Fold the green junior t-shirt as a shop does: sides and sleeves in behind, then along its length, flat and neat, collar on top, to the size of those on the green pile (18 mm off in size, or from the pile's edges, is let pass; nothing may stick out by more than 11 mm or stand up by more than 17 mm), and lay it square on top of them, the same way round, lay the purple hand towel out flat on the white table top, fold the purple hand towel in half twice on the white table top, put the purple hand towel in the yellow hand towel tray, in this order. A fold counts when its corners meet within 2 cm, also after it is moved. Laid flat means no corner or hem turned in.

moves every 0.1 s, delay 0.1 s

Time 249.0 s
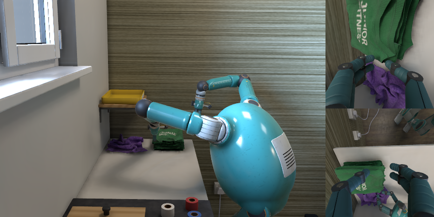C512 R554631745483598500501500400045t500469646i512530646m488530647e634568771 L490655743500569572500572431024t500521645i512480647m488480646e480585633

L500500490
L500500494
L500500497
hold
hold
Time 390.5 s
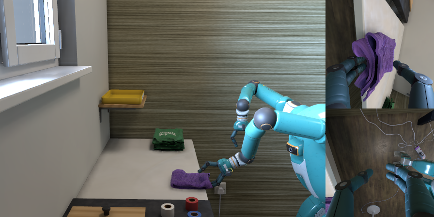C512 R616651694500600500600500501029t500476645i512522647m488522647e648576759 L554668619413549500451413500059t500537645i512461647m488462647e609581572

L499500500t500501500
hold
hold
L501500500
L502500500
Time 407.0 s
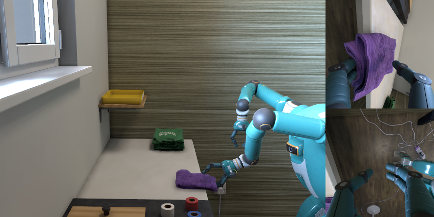C512 R616651694500600500600500501029t500476645i512522647m488522647e648576759 L559670619412547499453412500057t500537646i512463647m488463647e608583575

L499498500500500498500t500501500i500501500
Lt500501500m500501500
L500500500500500499500t500501500
hold
hold
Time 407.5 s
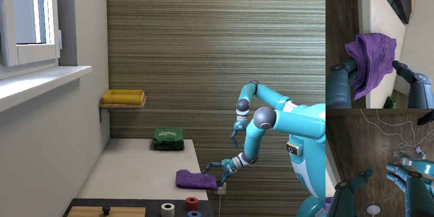C512 R616651694500600500600500501029t500476645i512522647m488522647e648576759 L559670619413550500450413500055t500537645i512465647m488464647e609581574

hold
L500501500t500498500i500502500m500502500
L501502500t500494499i500505499m500505499
Lt500499500i500501500m500501500
L501502500t500496499i500504499m500504499
L502503500t500497500i500503500m500503500
Lt500498500i500502500m500502500
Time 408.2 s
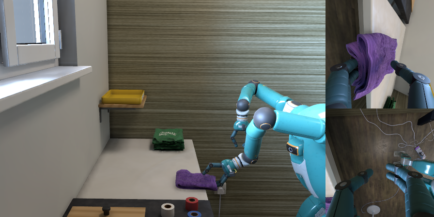C512 R616651694500600500600500501029t500476645i512522647m488522647e648576759 L559670619413550500450413500049t500533645i512467647m488467646e608582574

L501502500t500495500i500504500m500504500
L501502499i500505500m500504500
L501502499m500505500
L501502500t500496500i500505500m500504500
L502502500i500504500m500504500
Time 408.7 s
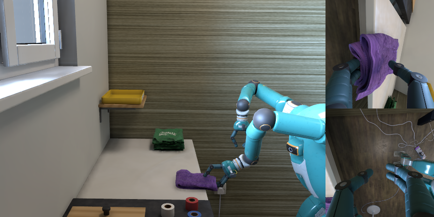C512 R616651694500600500600500501029t500476645i512522647m488522647e648576759 L560672619413550500450413500037t500528645i512473646m488473646e608583574

L502502500t500496500i500504500m500504500
L501502500t500496500i500504500m500504500
L501502500i500504500m500504500
L501502500t500496500i500504500m500504500
L501503500i500505500m500504500
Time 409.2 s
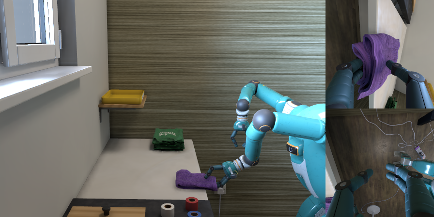C512 R616651694500600500600500501029t500476645i512522647m488522647e648576759 L561673619413550500450413500027t500522645i512478646m488478646e608584574

L501503500t500497500m500504500
L501502500t500497500i500504500m500504500
L501501500t500496500m500504500
Lt500498499m500502499
Lt500494498i500506498m500505498
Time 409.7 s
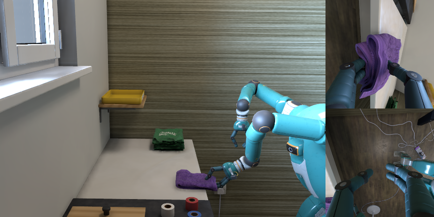C512 R616651694500600500600500501029t500476645i512522647m488522647e648576759 L561674619413550500450413500017t500517645i512484646m488484646e608585574

Lt500491497i500508498m500507498
Li500507498
hold
Lt500494498i500505499m500504499
Lt500493498m500505499
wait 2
Lt500492497i500506498m500505498
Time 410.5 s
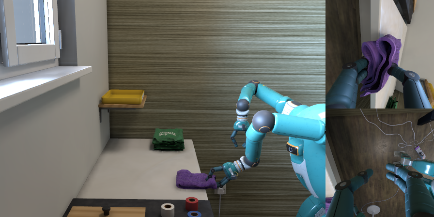C512 R616651694500600500600500501029t500476645i512522647m488522647e648576759 L561674619413550500450413500008t500514645i512489646m488488645e608585574

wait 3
L500499500
hold
L500497500
L499496500
L498494500e501492499
L498493500500501499500e502491500
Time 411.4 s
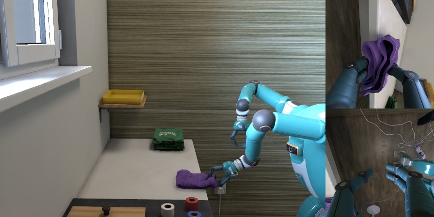C512 R616651694500600500600500501029t500476645i512522647m488522647e648576759 L561672619413550500450413500008t500514645i512489646m488488645e608583574

L499491500
L498489500
L497490500
L496487500
L496486500
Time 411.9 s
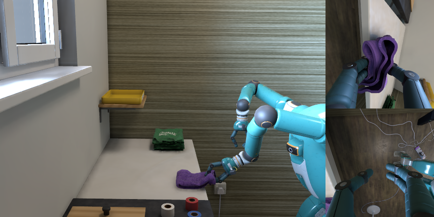C512 R616651694500600500600500501029t500476645i512522647m488522647e648576759 L560666619414550500450414501008t500514645i512489646m488488645e609578572

L495485500e504487498
L494484500e504487498
L493482500501500500500e505487496
L492482500e505487495
L490480500500500499500e506486496
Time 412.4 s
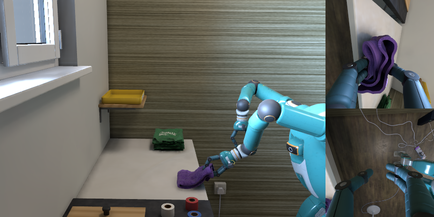C512 R616651694500600500600500501029t500476645i512522647m488522647e648576759 L557658619414551501449414500008t500514645i512489646m488488645e611573571

L488478500e507483494
L487480500500500499500e506487493
L485479500e507485495
L484480499500500499500
L485479499
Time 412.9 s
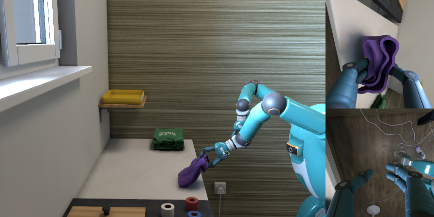C512 R616651694500600500600500501029t500476645i512522647m488522647e648576759 L549646619415552500448415500008t500514645i512489646m488488645e615564568

L486477499500500499500
L488478498
L490478498
L491478497500501499500e505495487
L491476495
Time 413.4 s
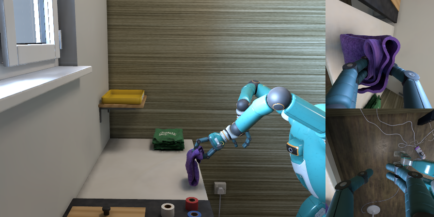C512 R616651694500600500600500501029t500476645i512522647m488522647e648576759 L543635618415553500447415500008t500514645i512489646m488488645e618559565

L492477493500502500500
L493476493500502500500
L494476492
L495476491500501499500e507497482
L497477490500502500500e507498480
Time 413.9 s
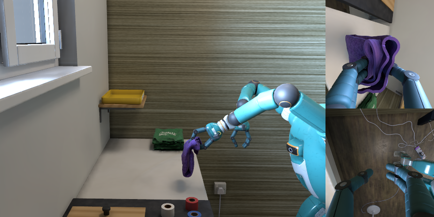C512 R616651694500600500600500501029t500476645i512522647m488522647e648576759 L539623614416554502446416502008t500514645i512489646m488488645e622555558

L499479489500503500500e510494482
L500478489501504500500e512492483
L501480488500505500500e511497479
L501479486500505501500e510502475
L501480485500505501500
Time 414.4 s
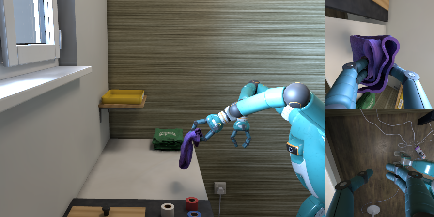C512 R616651694500600500600500501029t500476645i512522647m488522647e648576759 L539610607417554509446416506008t500514645i512489646m488488645e629553544

L502480484500505501500
L502480484500504501500e513501479
L502480483501504500500e512505477
L502481482500505500500e513504479
L502480482500505501500
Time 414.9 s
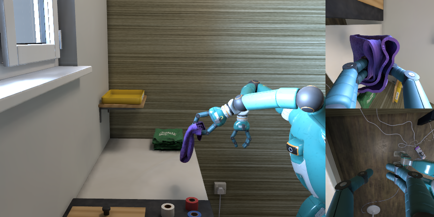C512 R616651694500600500600500501029t500476645i512522647m488522647e648576759 L540600599417554516447416509008t500514645i512489646m488488645e634554535

L503481483500505500500
L503479483500505500500e513504483
L503480483500504501500e510508483
L502482483500504501500
L503481484500505501500
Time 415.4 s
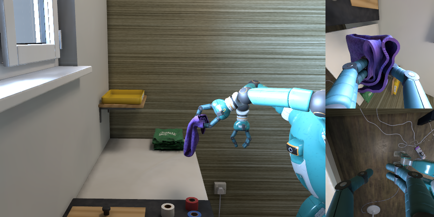C512 R616651694500600500600500501029t500476645i512522647m488522647e648576759 L541589590418553523449415514008t500514645i512489646m488488645e642556525

L503480485500505500500
L504480485500504500500
L504480484500504501500
L505481484500504501500
L505481485501504501500
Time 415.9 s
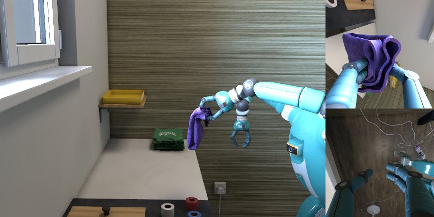C512 R616651694500600500600500501029t500476645i512522647m488522647e648576759 L543579581420553530451415518008t500514645i512489646m488488645e648558519

L506481485501505501500
L506482485500505501500
L505483486500504501500
L505484488500503500500
L505486488500503500500
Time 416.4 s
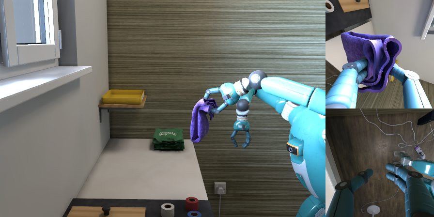C512 R616651694500600500600500501029t500476645i512522647m488522647e648576759 L546569574422551536453414521008t500514645i512489646m488488645e652560514

L505486489500503501500
L505488489500503501500
L505489491500503500500
L505490492500502500500
L504491493500502501500
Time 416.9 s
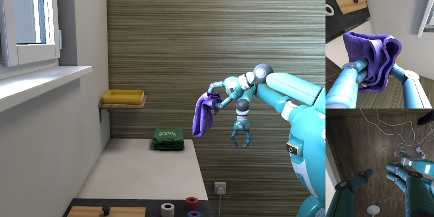C512 R616651694500600500600500501029t500476645i512522647m488522647e648576759 L550562568424551541455414524008t500513645i512489646m488488645e655561512

L503491493500502501500
L502493494501502500500
L502495495
L502496497500501500500
L502496498
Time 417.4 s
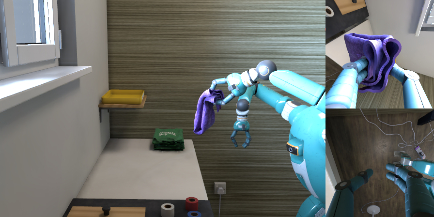C512 R616651694500600500600500501029t500476645i512522647m488522647e648576759 L551558565425550543456414525008t500513645i512489646m488488645e656561511

L501497498
hold
L500499499
hold
hold
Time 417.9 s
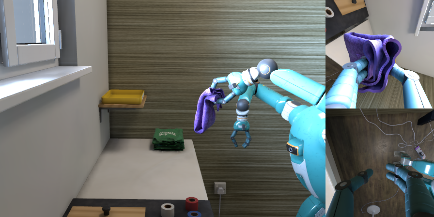C512 R616651694500600500600500501029t500476645i512522647m488522647e648576759 L551557564425550543456414525008t500513645i512489646m488488645e656561511

hold
hold
hold
hold
hold
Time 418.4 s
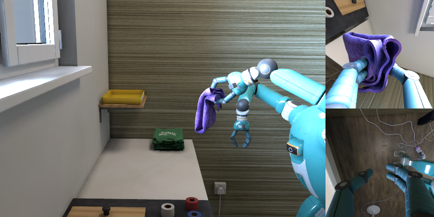C512 R616651694500600500600500501029t500476645i512522647m488522647e648576759 L551557564425550543456414525008t500513645i512489646m488488645e656561511

hold
hold
hold
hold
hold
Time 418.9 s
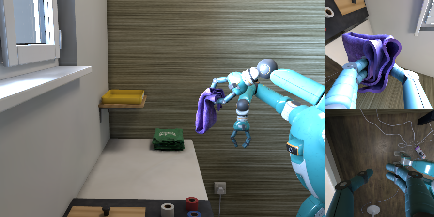C512 R616651694500600500600500501029t500476645i512522647m488522647e648576759 L551557564425550543456414525008t500513645i512489646m488488645e656561511

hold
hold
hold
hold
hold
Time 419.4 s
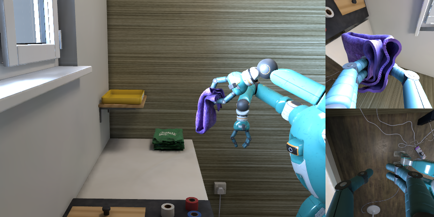C512 R616651694500600500600500501029t500476645i512522647m488522647e648576759 L551557564425550543456414525008t500513645i512489646m488488645e656561511

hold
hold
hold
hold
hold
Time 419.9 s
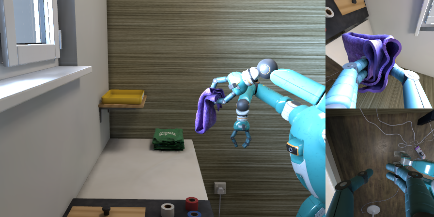C512 R616651694500600500600500501029t500476645i512522647m488522647e648576759 L551557564425550543456414525008t500513645i512489646m488488645e656561511

R500498500 L501498500
R500492500500500501500e501502502 L503490500500501501500e497501498
R500482500e502500504 L504479500500501502500e495496498
R500475500500500501500e504494503 L504471500500500502500e497487500
R500472500500500501500e505491501 L504468501e497483503
